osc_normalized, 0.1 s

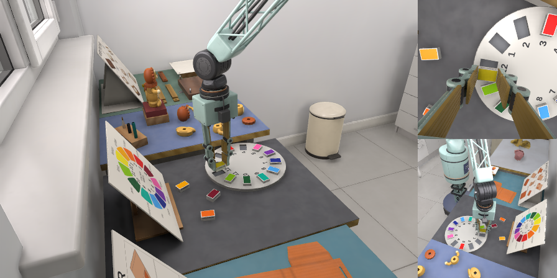R 588 -713 73, -1 2 -100, -98 -22 1, 40. Base. Camera 854 113 664, -24 -83 -50, -95 30 -6

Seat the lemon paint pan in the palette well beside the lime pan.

[-0.001, -0.011, -0.022, -0.004, 0.001, -0.014, 0.64, 0.000, 0.000, 0.000]
